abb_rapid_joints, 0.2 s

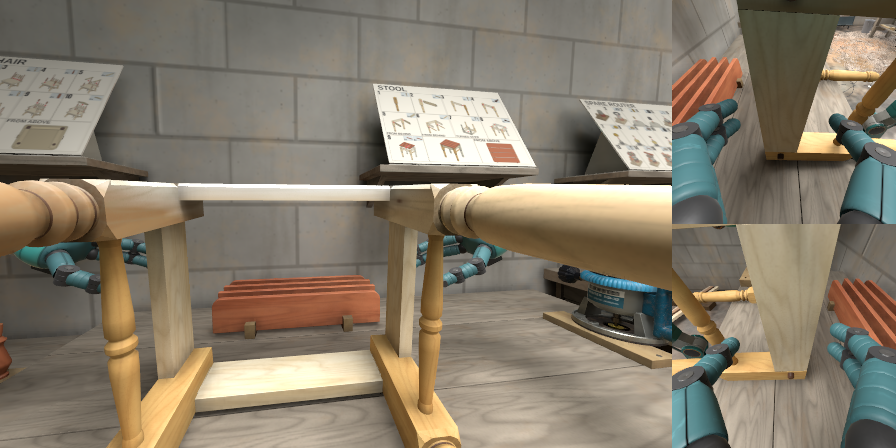R joints 61 46 1 62 106 -97 9, 585 -243 891, 3 92 -40, 100 0 6, 97, tips 0 -58 146, 12 56 147, -12 56 147. L joints 67 43 0 55 103 -100 6, 602 222 898, -1 -92 -39, -100 4 -6, 97, tips 0 58 146, 12 -57 147, -12 -56 147. Torso joints 406. Base. Head -9 4. Camera 189 -15 1000, 98 -16 -8, -16 -99 0
T_ROB_R: MoveAbsJ [60.8,45.8,0.8,61.8,105.8,-97.3,8.8], vmax, fine, tool0;
T_ROB_R: g_MoveTo 96.7;
T_ROB_R: Set_thumb [0.0,-57.5,145.9];
T_ROB_R: Set_index [11.5,56.2,146.9];
T_ROB_R: Set_middle [-11.5,56.2,147.1];
T_ROB_L: MoveAbsJ [66.7,42.8,-0.1,54.8,103.4,-99.6,6.1], vmax, fine, tool0;
T_ROB_L: g_MoveTo 97.4;
T_ROB_L: Set_thumb [0.0,58.1,145.6];
T_ROB_L: Set_index [11.5,-56.6,146.6];
T_ROB_L: Set_middle [-11.5,-56.2,146.8];
Set_torso [405.5];
Set_base [0.0,0.0,0.0];
Set_head [-9.1,4.3];

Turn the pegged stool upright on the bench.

T_ROB_R: MoveAbsJ [60.9,44.0,0.4,62.6,105.1,-95.3,9.5], vmax, fine, tool0;
T_ROB_R: g_MoveTo 97.3;
T_ROB_R: Set_thumb [0.0,-58.1,145.9];
T_ROB_R: Set_index [11.5,56.7,146.9];
T_ROB_R: Set_middle [-11.5,56.8,147.1];
T_ROB_L: MoveAbsJ [65.4,41.5,-0.3,57.1,102.6,-97.5,7.5], vmax, fine, tool0;
T_ROB_L: g_MoveTo 97.5;
T_ROB_L: Set_thumb [0.0,57.5,146.4];
T_ROB_L: Set_index [11.5,-56.6,146.5];
T_ROB_L: Set_middle [-11.5,-56.3,146.8];
